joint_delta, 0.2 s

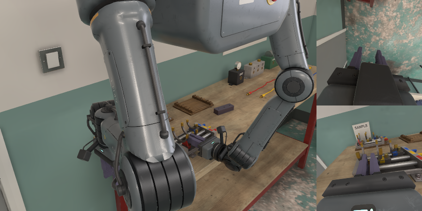R joints -28 4 -20 56 38 55 -152, 251 -231 62, 100 -1 -3, -1 -100 0, 11. L joints -36 13 -17 123 -2 -84 -67, 200 182 142, 0 0 -100, -100 0 0, 42. Torso joints 709. Base. Camera -371 526 692, 66 -61 -44, -69 -72 -3

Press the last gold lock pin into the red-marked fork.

R515490509466496517503489 L499500501501500500499500 B500500500
